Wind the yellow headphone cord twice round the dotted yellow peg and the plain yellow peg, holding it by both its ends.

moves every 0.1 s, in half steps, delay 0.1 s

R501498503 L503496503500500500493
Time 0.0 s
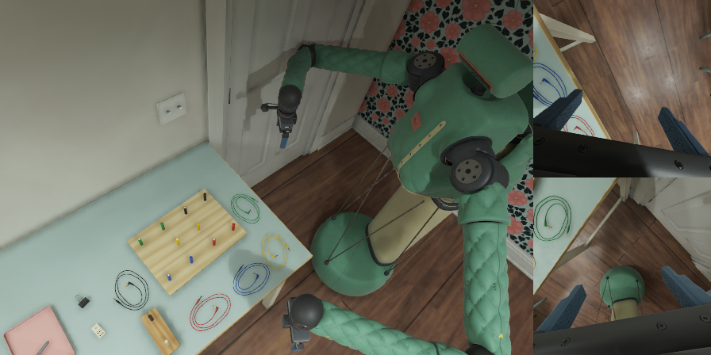C556 R543772487500600500492500600110e580753602 L548787304500600500508500400110e671740273

L500498513500504500500
L498500531500512500479
L496502558500520500500
L494506582500528500483
R503498503 L491508596500534500500
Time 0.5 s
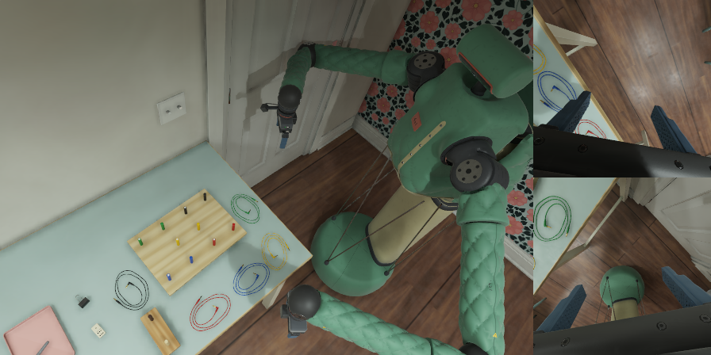C556 R543772487500600500492500600110e580753602 L547789316501600500494500400071e666745276

L490508602499538502484
L490508602500538500500
L490506600500536500484
L490508600500536500500
L490510602500538500483
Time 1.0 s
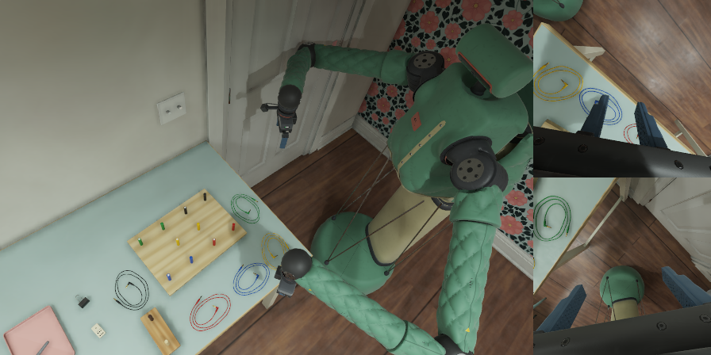C556 R543772487500600500492500600110e580753602 L543792343500600500460500408039e653757283

L490512600500536500500
L490516600502536501500
L491528598502538501500
L492536594500538500500
L493548584500536500500
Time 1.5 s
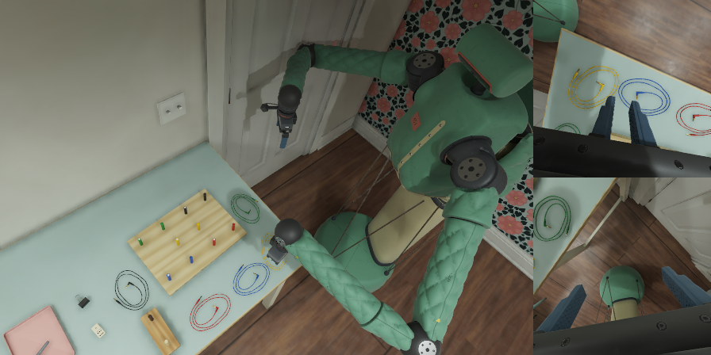C556 R543772487500600500492500600110e580753602 L540798367500600500433500426022e641765292

L494560570500534500500
L496558551499530502500
L498548533501522503500
L501528515502512501500
L502510507500506500500
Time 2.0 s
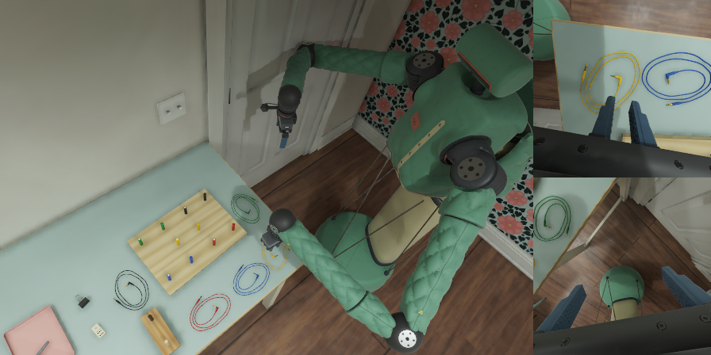C556 R543772487500600500492500600110e580753602 L539813381500600500415500447022e635774300

hold
hold
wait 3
L504494501
L506494502
hold
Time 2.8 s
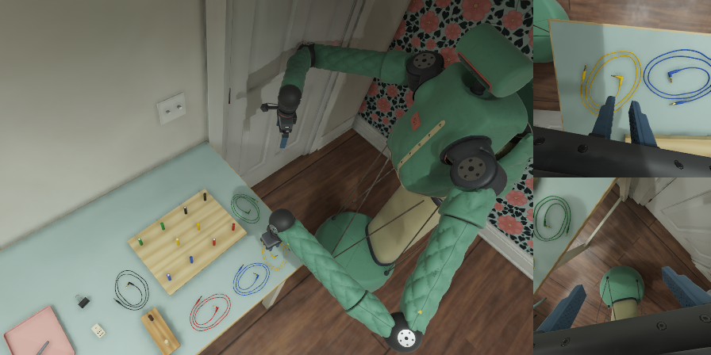C556 R543772487500600500492500600110e580753602 L539813381500600500415500447022e634774300

hold
L502500501
L499512502
L499530504500498500500
L500554506
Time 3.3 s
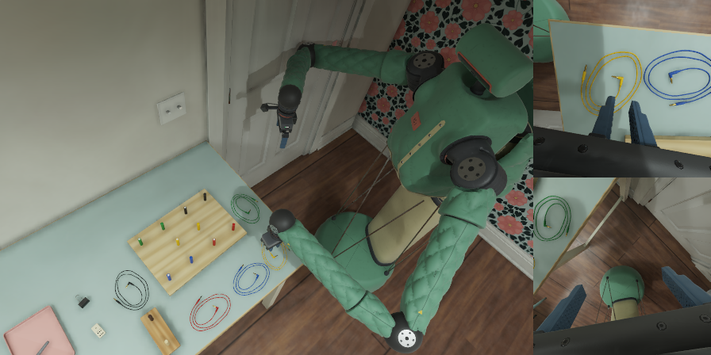C556 R543772487500600500492500600110e580753602 L539814381500600500415500447022e635774300

L499570508500496500500
L498570506
L499560502
L502540501
L503528503
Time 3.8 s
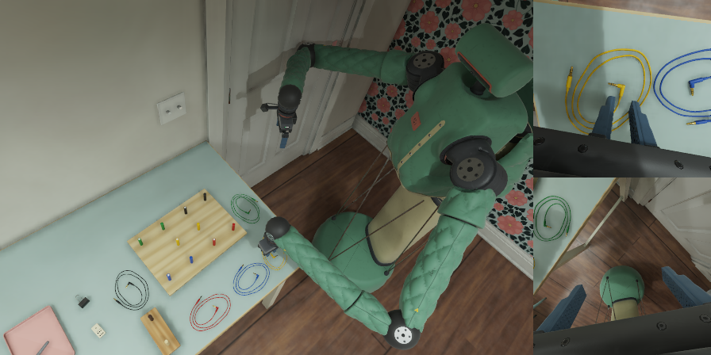C556 R543772487500600500492500600110e580753602 L538832382501600500416501445022e637781304

L503512503
R502498501 L503512503500500500500
hold
hold
L504504501
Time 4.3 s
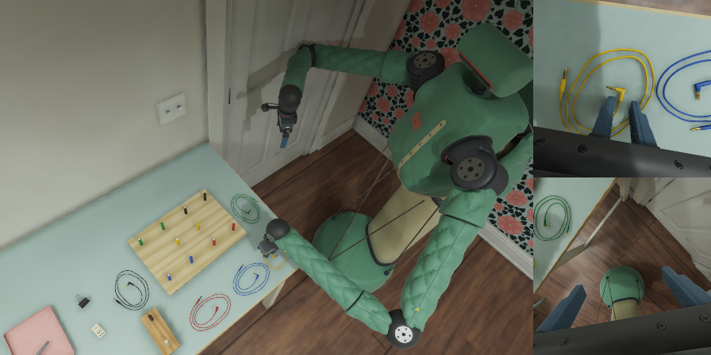C556 R543772487500600500492500600110e580753601 L538833382499600499416499445022e637781304

L504498501501500498478
L503498503
hold
hold
L506496502
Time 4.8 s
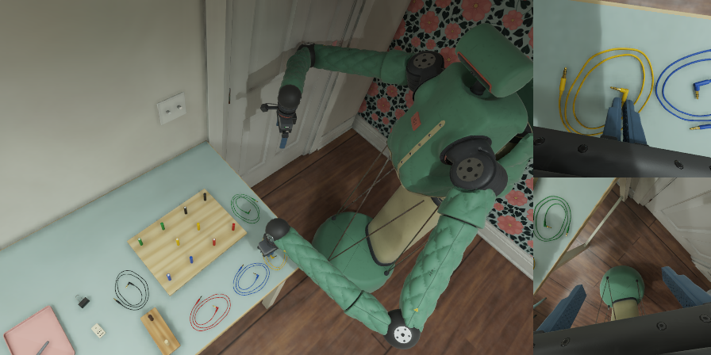C556 R543772487500600500492500600110e580753602 L538833382499600499417499445005e637781304

L506478502
L505456504
L503426503502504501500
L501402503501506503500
L501390503498512506500
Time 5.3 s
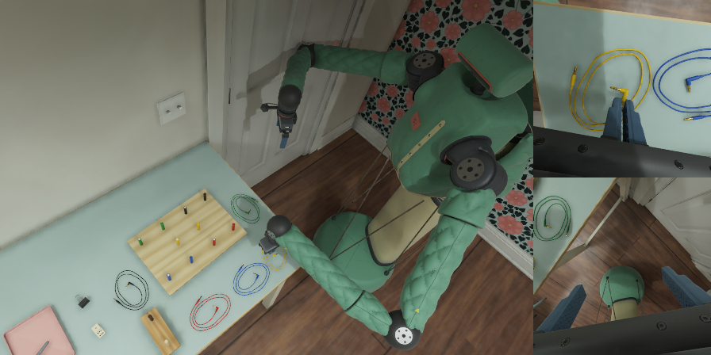C556 R543772487500600500492500600110e580753602 L538822383499600500415499447005e635776302

L503388505499516508500
L501390504499518508500
L497388503499520508500
L493388502497520508500
R503498499500502500494 L493390502497518508500
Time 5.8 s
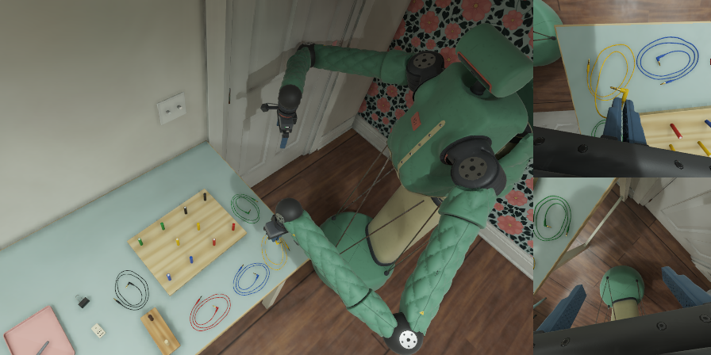C556 R543772487500600500492500600110e580753602 L538792383491600500408492461005e630766298

R504504480500506500500e484490486 L491390503497518508500
R507510458500514500480e470476477 L489388503497518509500
R511516430500524500500e451460456 L485388501497520509500
R514522408499532502485e439448442 L481388500497520509500
R514524399499534502500e435448428 L478392501497518508500
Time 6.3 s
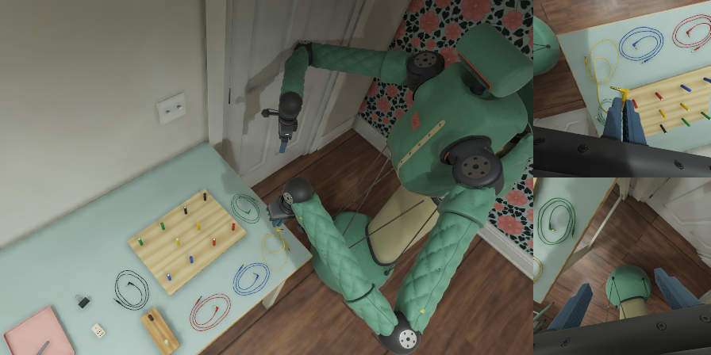C556 R544775478501600500502500600090e574748596 L534765383484599499404484476005e622757297

R516524396498536499486e443480412 L477390501497518509500
R516524396498536499500 L474392502495518509500
R517526392497536501486 L472388501495518509500
R515526398499536502500 L470392503495518509500
R518528394500536500485 L466390501494518511500
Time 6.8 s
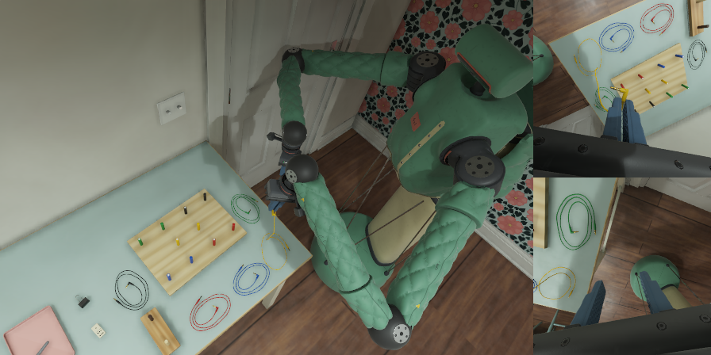C556 R547782449500600500535500594047e560745573 L527737383477597500403477494005e611744300

R517526398499534502500 L466398501495518509500
R516524400497534501489 L464400501495518509500e461438515
R515528404497534501500 L461402502495516509500e468420508
R515532404499534502500 L458398501494516511500e477406501
R514540406499536502500 L456402500492518510500e484398499
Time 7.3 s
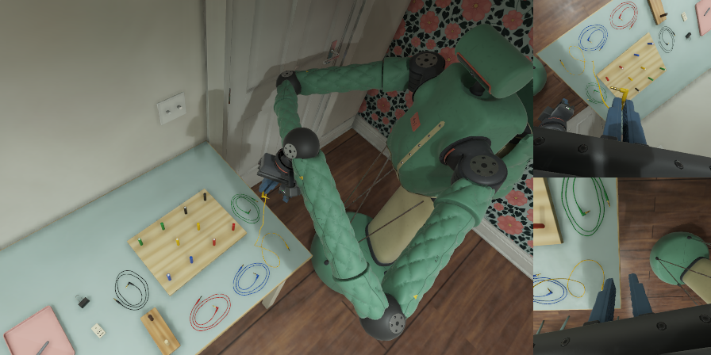C556 R551792418500600501566500575021e555755540 L515706382468595499406468513005e599721303

R514550406497536501500e504524442 L454402499492518510500e490388499
R513562416497536501500e518548413 L461420502495514509500e496402499
R511568430500534500500e528564416 L474442502498510506500e500430500
R511566449500528500500e525554443 L487470502499506504500e499468502
R504550470499520502500e518532464 L495484503
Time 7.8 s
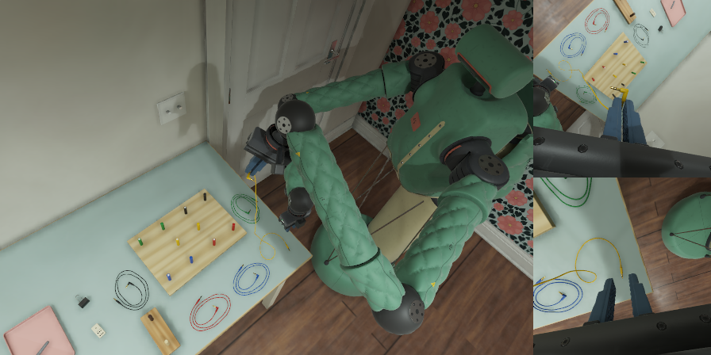C556 R554806396501600501586499551021e558765521 L505688382462593499411464526005e599699302

R504528489499510502500
R503510499
hold
hold
hold
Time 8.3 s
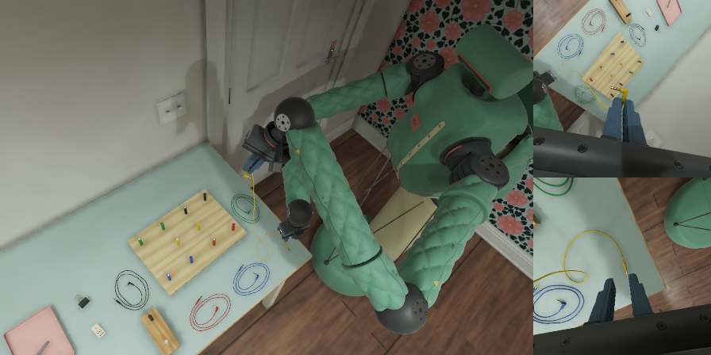C556 R555814392500600500590500543021e560769517 L504686382461592499411463527005e599697302

R502496501
hold
R503492503
L503496505
hold
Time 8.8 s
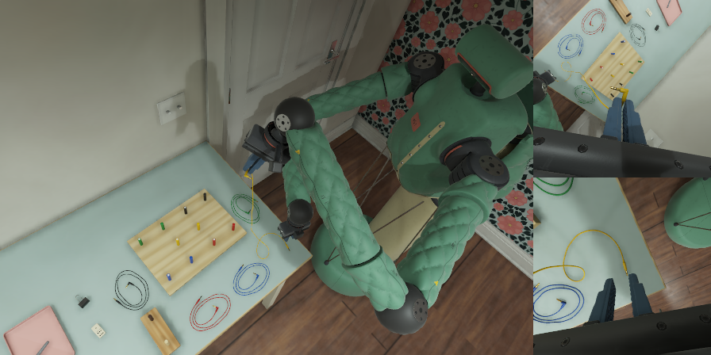C556 R555813392500600500590500543021e560769517 L504686382461592499411463527005e599697302

hold
hold
hold
hold
hold
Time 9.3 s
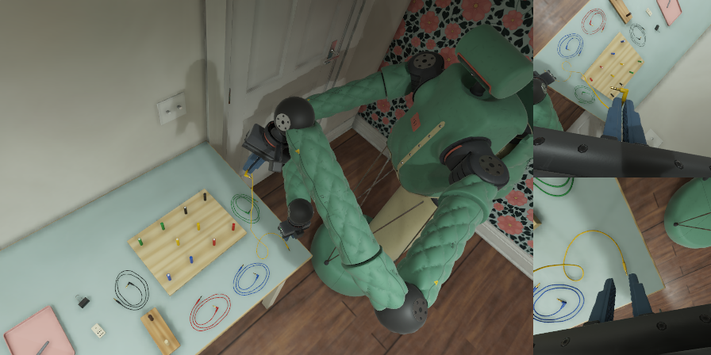C556 R555813392500600500590500543021e560769518 L504686382461592499411463527005e599697302

hold
hold
hold
hold
hold
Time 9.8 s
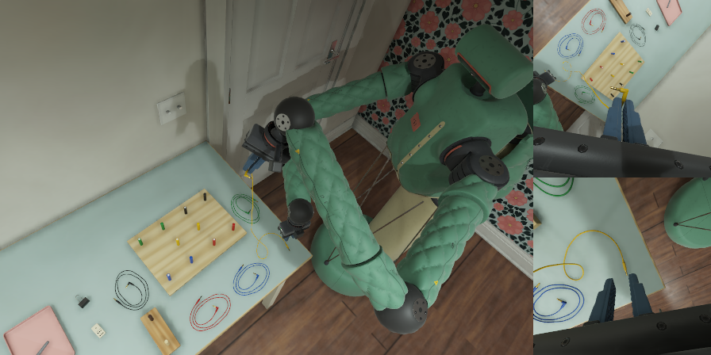C556 R555813392500600500590500543021e560769518 L504686382461592499411463527005e599697302

hold
hold
hold
R503512499
R505530497
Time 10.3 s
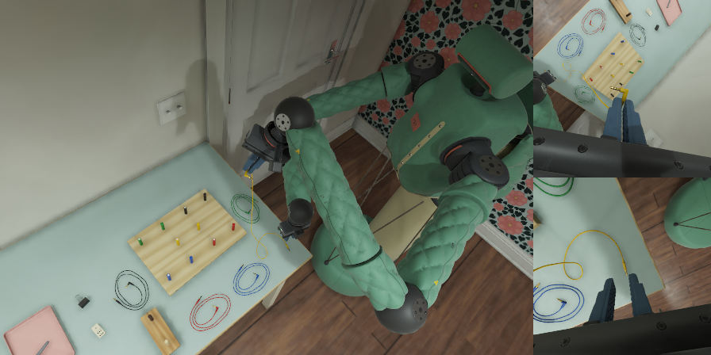C556 R555813392500600500590500543021e561769517 L504686382461592499411463527005e599697302

R506550496500498500500
R504562495500496500500
R505562497
R504554501
R501540503 L503496505
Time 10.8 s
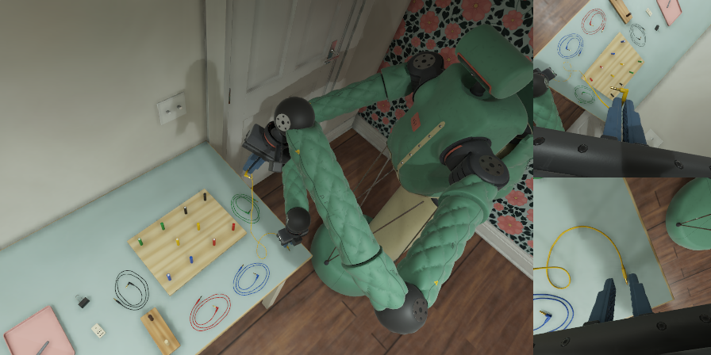C556 R556828390500600501589499545021e564775516 L504686382461592499411463527005e599697302

R501526503
hold
R504500501
R502498501500498500479
R501498503
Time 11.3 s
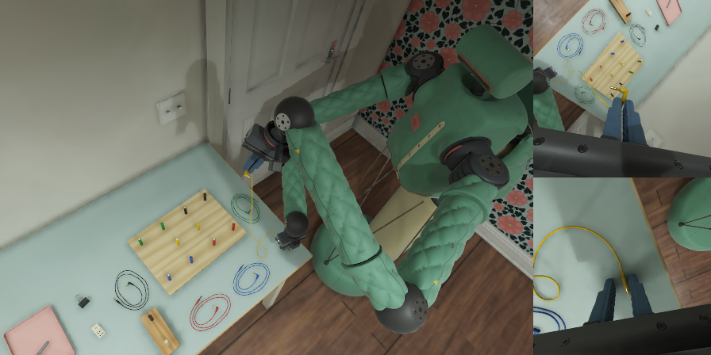C556 R556834391500600500589500545021e565776516 L504686382461592499411463527005e599697302

hold
hold
hold
hold
R501478504e501500496 L499488504499502502500e497494503
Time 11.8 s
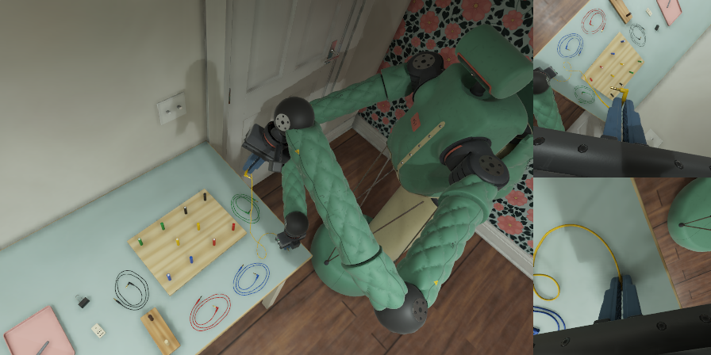C556 R555834391500600501589500545005e564776516 L504686382461592499411463527005e599697302

R496454507 L493476502498504506500e499482502
R488424511 L485462501496508507500e502470501
R485402514497498501500 L478452501494510511500e496472507
R482392515496488501500 L470442501494512513500e489476513
R482390515496476499500 L465438499491514514500
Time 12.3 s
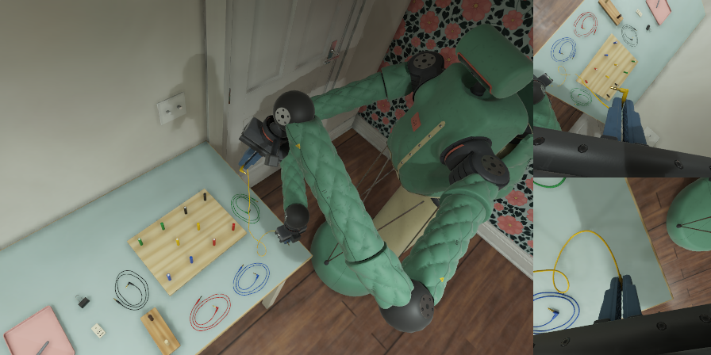C556 R553816393499600499588501547005e560768520 L500678381455590499416458534005e599689303

R475390517496472501500 L461436498491516516500
R472392520496472501500 L461436498490516518500
R463400528494472500500e478448522 L459438497490514518500
R453408535494472500500e482452530 L458438499491514516500
R439420545495472503500e484454537 L456440500489514515500
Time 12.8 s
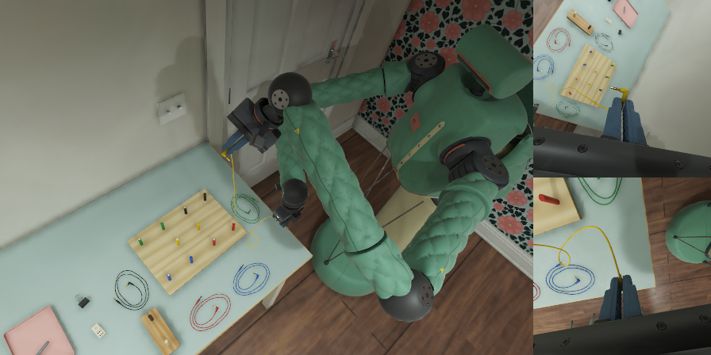C556 R544788398500600494573504568005e553752527 L488662380443582499428451549005e595682307

R428432552495472503500e486456542 L452442499488514517500
R422452558495472503500e491466546 L451442496488514517500
R415466560495472503500e497476547 L449444496488512517500
R415480560494472504500 L448446498488512517500
R412488563494472504500 L447446495486512516500e467498537
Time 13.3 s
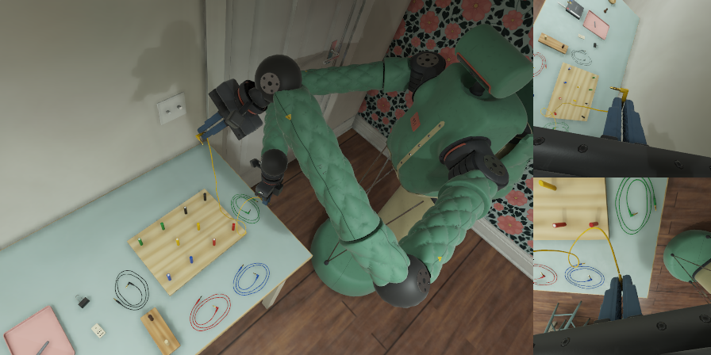C556 R523775413500599489552509585005e551743541 L473647379432573498443448563005e591676313

R411494565492472504500 L445450494486512516500
R411496565492472504500 L442456496486512516500
R414498564494472504500 L442456496486512516500
R414498564496472507500 L442456496486512516500
R412496563494474506500 L441458495486510516500
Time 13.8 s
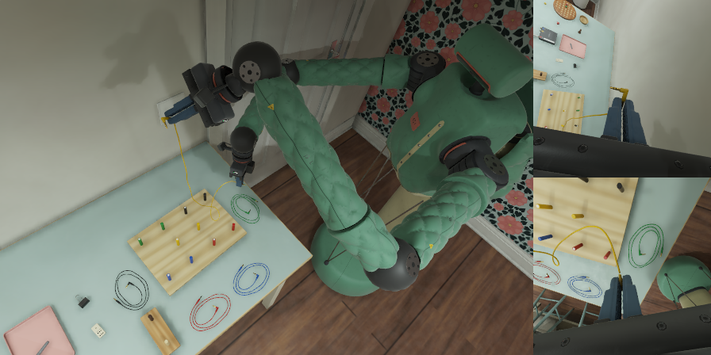C556 R498774430501599483527516595005e552739553 L457635376422563498458450576005e586673321

R412496563494474506500 L441460495486510516500
R412500563494472506500 L439464494484510516500
R412506563496472507500 L437464494484508516500
R417520561494474506500 L438468496486508516500
R419532560493474508500 L438470496486508516500e469488555
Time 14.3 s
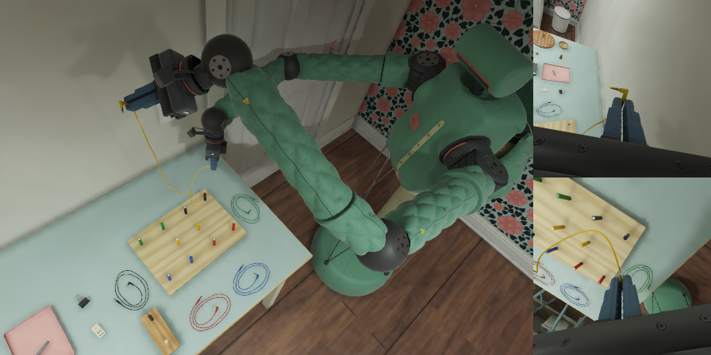C556 R473776446501598478501522598005e552736558 L439626374414551498472456586005e580669330

R427552556495472509500 L437472494487506515500
R436566548495472509500 L438472496487506513500
R450580538496476507500 L446478497
R458592532496482507500 L453482497
R469600523496490505500 L466486499
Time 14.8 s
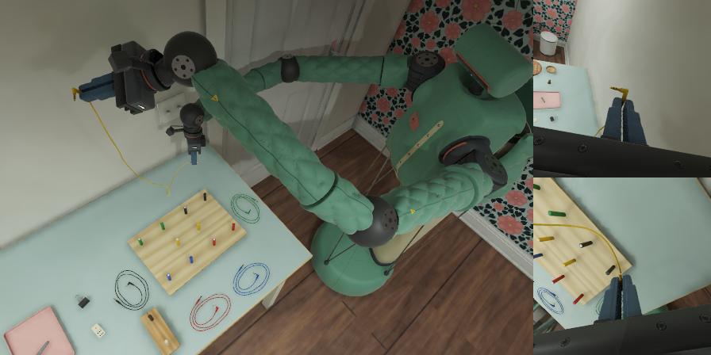C556 R455794459501596473476526593005e553742555 L422620372410543498480463591005e575663343

R479604518 L478490501
R485598512 L493492502
R489590509
R493568508
R496544505
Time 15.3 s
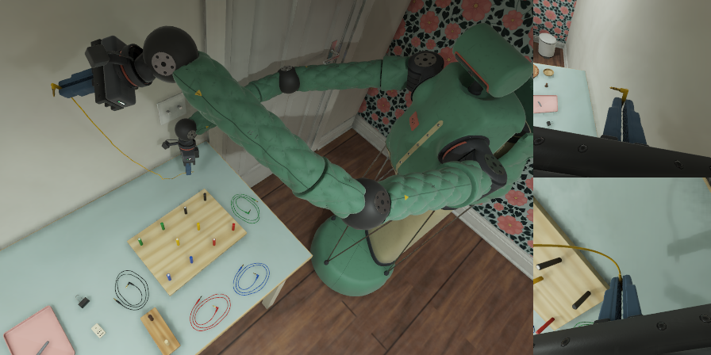C556 R449818463501596472473527592005e554750550 L417619372410543498480463591005e573662348

R499518504
L505498504
L503514503
L504538501
L502568501
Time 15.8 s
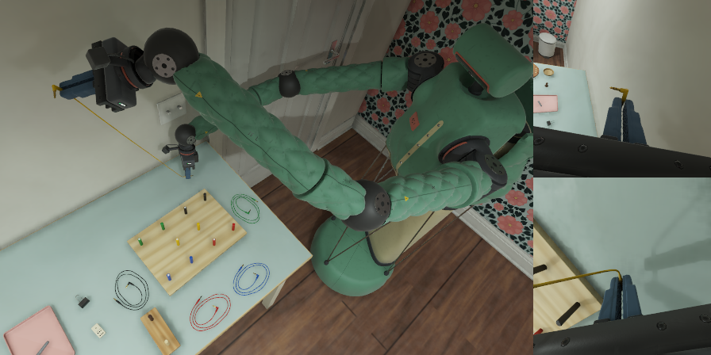C556 R448825464500596472473527592005e555752548 L417622371410543498480463591005e573665345

L501594498e486560485
L499602496e489564484
L501604498501500498500e492564487
Re496508461 L502604501
L503604499499502497500
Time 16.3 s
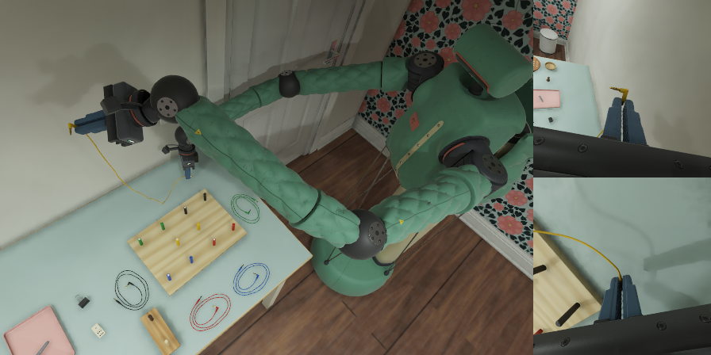C556 R448825464500596472473527592005e555753548 L416648370410543497479463590005e575681333

L499608497
L496606492501500498500
L493608489501500498500
L496606482501500498500
L511596474499500496500e503548492
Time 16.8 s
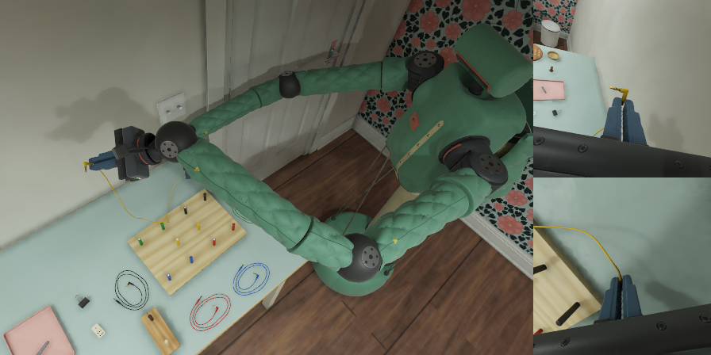C556 R448825464500596472473527592005e555753548 L414675368411545498479463591005e577695328

L532584468500500494500
L563558462500500494500
L590536464501500492500
L606518474501502492500
L609508490501502492500
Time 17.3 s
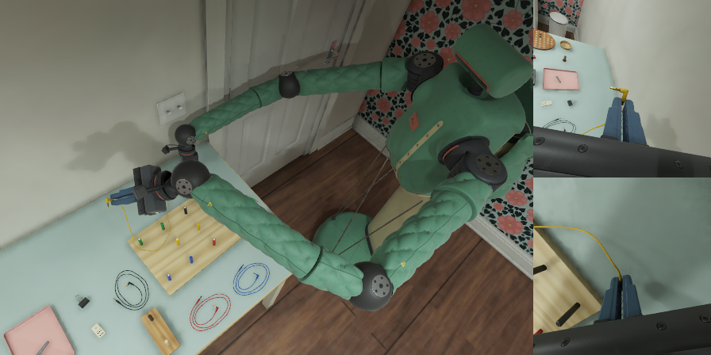C556 R448825464500596472473527592005e555753548 L426696358413549497477464590005e588705313

L607500508501500492500
L597492524500500494500e533500469
L577490530500500494500
R501496503 L550488527
L527492520
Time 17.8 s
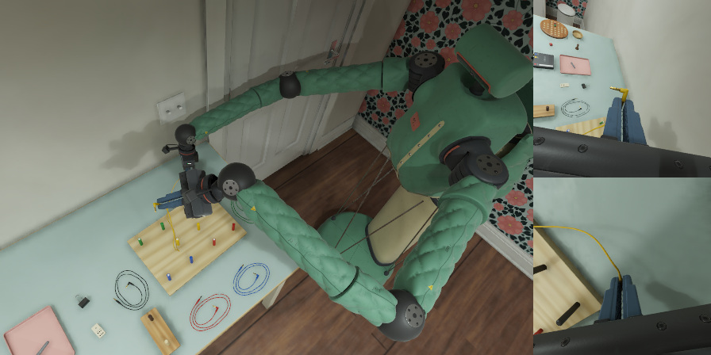C556 R448824464500596472473527592005e555753547 L453697360416554498475465590005e603706298

hold
hold
R504496501
L503494503
hold
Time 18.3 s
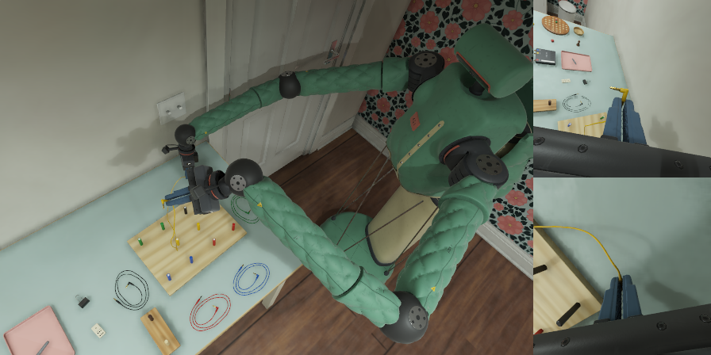C556 R448825464500596472473527592005e555753547 L455697361416555498475465590005e603706298

L505492504
R503496505
L503494503
hold
hold
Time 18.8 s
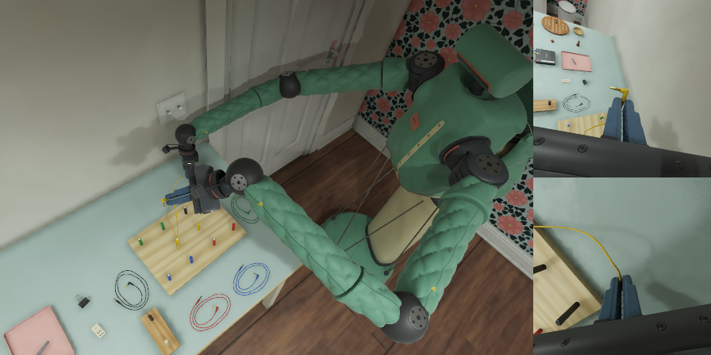C556 R448824464500596472473527592005e555753548 L455696362416555498475465590005e603706298

hold
hold
hold
hold
hold
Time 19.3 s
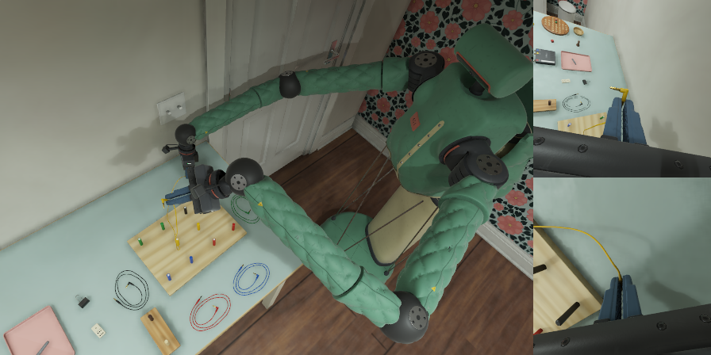C556 R448824464500596472473527592005e555753548 L455696362416555498475465590005e603706298

hold
hold
hold
hold
hold
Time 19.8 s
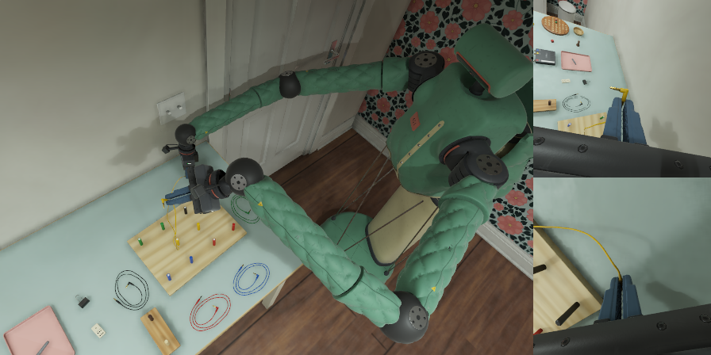C556 R448824464500596472473527592005e555753548 L455696362416555498475465590005e603706298

hold
hold
hold
hold
hold
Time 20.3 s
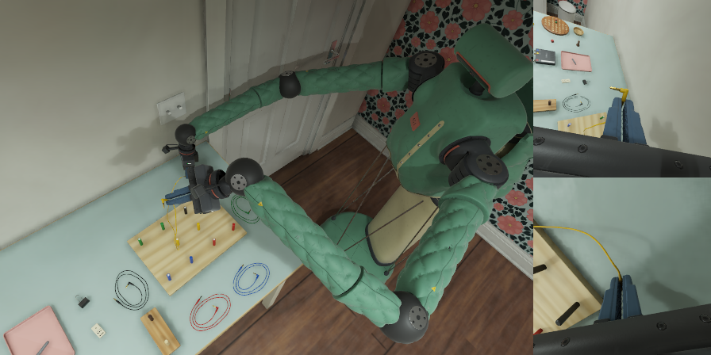C556 R448824464500596472473527592005e555753548 L455696362416555498475465590005e603706298

L504496506
L516494520499500497500
L529492539
R503496503 L532490569499500496500
L530494594500500494500
L543502605501500492500
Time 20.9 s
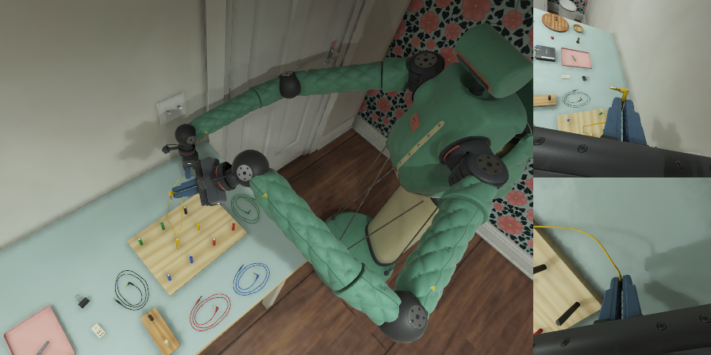C556 R448824464500596472473527593005e555753548 L461695372418557498474466590005e600705301

L560510593500500494500
R504496501 L576516582500500494500
L584526572501500492500e491506508
L580542571501502492500
L570556569501502492500
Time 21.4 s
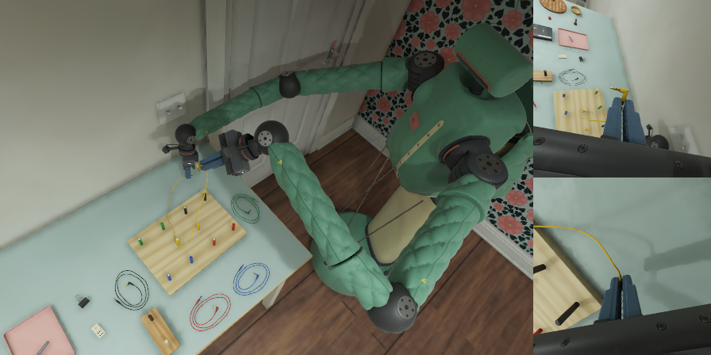C556 R448825464500596472473527592005e555753548 L476700393421561498472467590005e598705303

L553572568501500492500
L539584568501500492500
L522584573500500494500
L504578577500500494500
L476556578498500493500
